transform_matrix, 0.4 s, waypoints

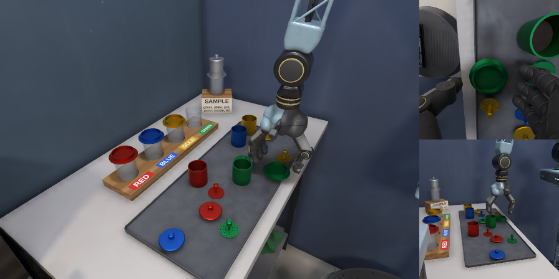R 475 102 58, 1 0 -100, 99 13 1, 90, tips 0 -57 176, 30 55 178, 0 56 178, -30 55 178. Camera 218 680 530, 56 -62 -55, -75 -66 -2
matrix: -0.128 0.992 0.010 0.475 0.992 0.128 0.004 0.102 0.003 0.011 -1.000 0.058; gripper: 0.090; thumb: 0.000 -0.057 0.176; index: 0.030 0.055 0.178; middle: 0.000 0.056 0.178; ring: -0.030 0.055 0.178

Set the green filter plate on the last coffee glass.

matrix: -0.128 0.992 0.010 0.473 0.992 0.128 0.004 0.102 0.003 0.010 -1.000 0.037; gripper: 0.071; thumb: 0.000 -0.047 0.176; index: 0.030 0.044 0.178; middle: 0.000 0.045 0.178; ring: -0.030 0.045 0.178
